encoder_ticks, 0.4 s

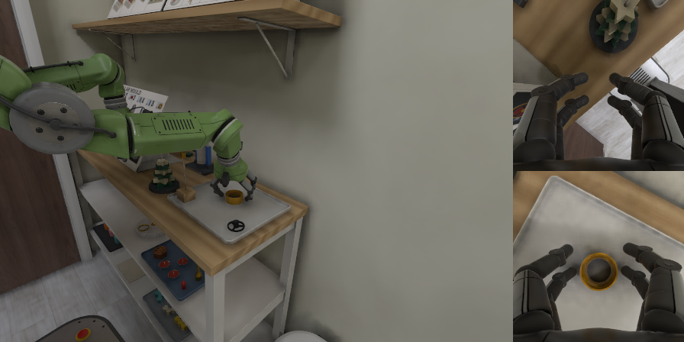R joints 14 -27 66 48 41 -77 69, 540 -234 31, 43 20 -88, 42 -91 0, 67, tips 18 -41 147, 18 41 147, -18 41 147, -18 -41 147. L joints -16 -48 76 74 44 -115 95, 391 83 100, 11 -13 -98, -77 -64 0, 27, tips 18 21 147, 18 -21 147, -18 -21 147, -18 22 147. Torso joints 776. Base. Camera 19 -691 403, 74 54 -40, 61 -79 7
2206,1743,2799,2593,2512,1169,2830,67,18,-41,147,18,41,147,-18,41,147,-18,-41,147,1866,1507,2909,2894,2548,736,3128,27,18,21,147,18,-21,147,-18,-21,147,-18,22,147,776,0,0,2048

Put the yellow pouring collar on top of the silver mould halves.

2204,1744,2797,2592,2511,1171,2830,51,18,-31,147,18,31,147,-18,31,147,-18,-31,147,1867,1507,2909,2893,2548,736,3128,27,18,21,147,18,-22,147,-18,-22,147,-18,22,146,776,0,0,2048
